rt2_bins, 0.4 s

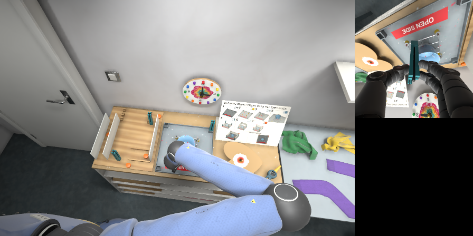R 580 -501 204, 50 -25 -83, 44 90 0, 17, tips 0 -20 176, 15 20 178, -15 19 178. Base. Camera 131 -499 1312, 52 6 -85, 11 -99 0

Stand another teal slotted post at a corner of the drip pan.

0 115 101 121 129 128 152 251 128 128 128 128 128 128 128 128 128 128 128 128
